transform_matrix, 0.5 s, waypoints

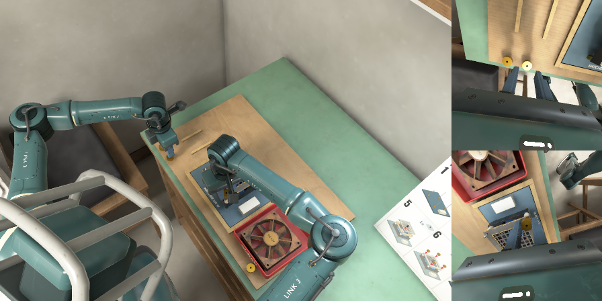R 426 -12 917, -1 0 -100, -84 54 1, 22. L 482 234 875, 1 0 -100, -42 -91 0, 32. Base. Camera 39 -272 1854, 45 30 -84, 51 -86 -3
right matrix: -0.540 -0.841 -0.007 0.426 -0.841 0.540 -0.001 -0.012 0.004 0.005 -1.000 0.917; gripper: 0.022
left matrix: 0.907 -0.422 0.007 0.482 -0.422 -0.907 -0.003 0.234 0.008 0.000 -1.000 0.875; gripper: 0.032
base: 0.000 0.000 0.000

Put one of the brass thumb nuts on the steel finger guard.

right matrix: -0.598 -0.802 -0.006 0.426 -0.802 0.598 -0.001 -0.013 0.004 0.004 -1.000 0.911; gripper: 0.018
